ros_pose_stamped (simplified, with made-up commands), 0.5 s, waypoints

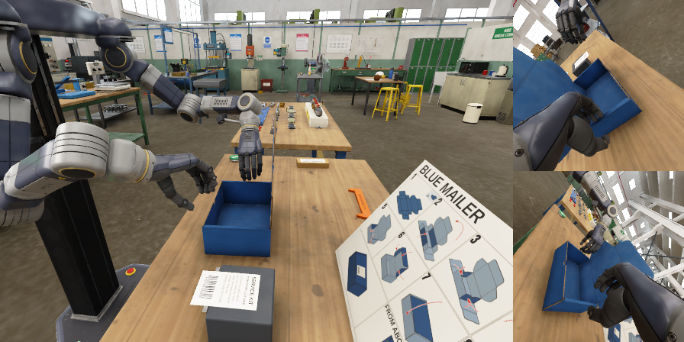R 495 -258 983, 41 19 -89, 32 89 33, 35, tips 15 22 124, 21 72 125, 5 72 125, -13 72 122, -27 74 109. L 559 41 904, 6 -3 -100, -5 100 -3, 35, tips 15 -22 124, 21 -71 125, 4 -72 125, -12 -72 121, -28 -74 109. Base. Camera 681 -725 1262, -11 91 -41, 99 11 0
right_pose: {position: {x: 0.4946, y: -0.2583, z: 0.9834}, orientation: {x: 0.193, y: 0.953, z: 0.137, w: 0.187}}
right_gripper: {position: 0.0349}
right_thumb: {thumb_x: 0.0148, thumb_y: 0.0220, thumb_z: 0.1238}
right_index: {index_x: 0.0212, index_y: 0.0715, index_z: 0.1255}
right_middle: {middle_x: 0.0045, middle_y: 0.0722, middle_z: 0.1253}
right_ring: {ring_x: -0.0126, ring_y: 0.0724, ring_z: 0.1217}
right_little: {little_x: -0.0273, little_y: 0.0744, little_z: 0.1095}
left_pose: {position: {x: 0.5594, y: 0.0414, z: 0.9040}, orientation: {x: -0.025, y: 0.999, z: -0.016, w: 0.030}}
left_gripper: {position: 0.0349}
left_thumb: {thumb_x: 0.0152, thumb_y: -0.0216, thumb_z: 0.1242}
left_index: {index_x: 0.0211, index_y: -0.0712, index_z: 0.1252}
left_middle: {middle_x: 0.0037, middle_y: -0.0718, middle_z: 0.1253}
left_ring: {ring_x: -0.0124, ring_y: -0.0722, ring_z: 0.1212}
left_little: {little_x: -0.0279, little_y: -0.0745, little_z: 0.1093}
base: {forward: 0.0000, left: 0.0000, turn_left: 0.000}

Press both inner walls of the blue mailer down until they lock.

right_pose: {position: {x: 0.4942, y: -0.2583, z: 0.9835}, orientation: {x: 0.193, y: 0.954, z: 0.136, w: 0.187}}
right_gripper: {position: 0.0346}
right_thumb: {thumb_x: 0.0149, thumb_y: 0.0219, thumb_z: 0.1238}
right_middle: {middle_x: 0.0046, middle_y: 0.0731, middle_z: 0.1253}
right_ring: {ring_x: -0.0125, ring_y: 0.0731, ring_z: 0.1217}
right_little: {little_x: -0.0273, little_y: 0.0742, little_z: 0.1095}
left_pose: {position: {x: 0.5589, y: 0.0409, z: 0.8899}, orientation: {x: -0.025, y: 0.999, z: -0.016, w: 0.031}}
left_thumb: {thumb_x: 0.0153, thumb_y: -0.0217, thumb_z: 0.1242}
left_index: {index_x: 0.0211, index_y: -0.0721, index_z: 0.1256}
left_middle: {middle_x: 0.0038, middle_y: -0.0718, middle_z: 0.1253}
left_ring: {ring_x: -0.0124, ring_y: -0.0723, ring_z: 0.1212}
left_little: {little_x: -0.0278, little_y: -0.0742, little_z: 0.1093}
